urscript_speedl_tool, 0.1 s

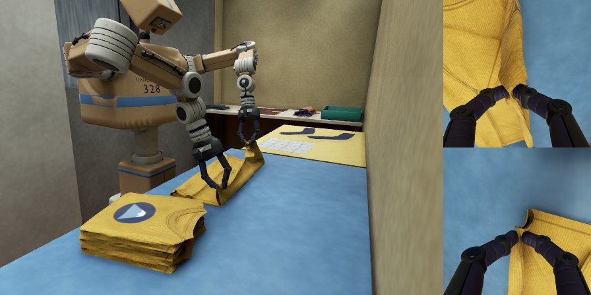R 8 305 725, 40 92 -7, -87 40 28, 1, tips 0 -5 147, 0 12 147. L 123 250 1039, 9 96 -27, 85 -22 -47, 1, tips 0 1 145, 0 -16 145. Base. Camera 1169, 1 26 97, 100 -2 0

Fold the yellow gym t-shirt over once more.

speedl(in_tool([-0.003, 0.039, -0.005, 0.17, 0.17, -0.16]), a=5) # right
rq_move(255) # right
set_thumb([0.000, 0.000, 0.000]) # right
set_index([0.000, 0.000, 0.000]) # right
speedl(in_tool([-0.028, -0.115, 0.032, -0.04, 0.13, 0.31]), a=5) # left
rq_move(255) # left
set_thumb([0.000, 0.000, 0.000]) # left
set_index([0.000, 0.000, 0.000]) # left
set_base([0.000, 0.000, 0.00])
